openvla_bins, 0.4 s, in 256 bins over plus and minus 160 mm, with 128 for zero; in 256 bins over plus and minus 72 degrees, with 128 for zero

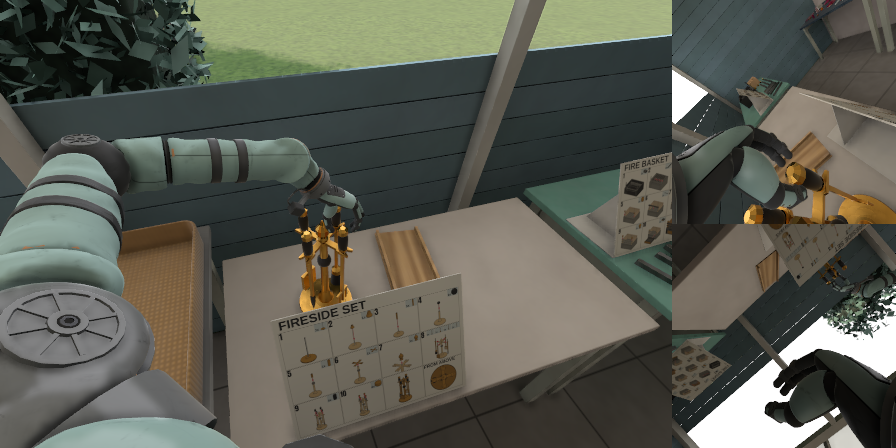R 619 226 328, 73 -46 50, -68 -47 56, 18, tips 13 24 105, 20 55 105, 6 54 105. L 14 7 695, 1 72 70, -98 14 -13, 34, tips 13 -16 105, 20 -63 105, 5 -63 106. Base. Head 32 44. Camera 831, 0 -72 -69

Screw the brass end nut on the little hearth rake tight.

128 128 128 128 128 128 166 128 117 128 128 139 128 128 139 128 152 134 76 128 128 128 168 128 135 128 128 120 128 128 120 128 128 128 128 128 128
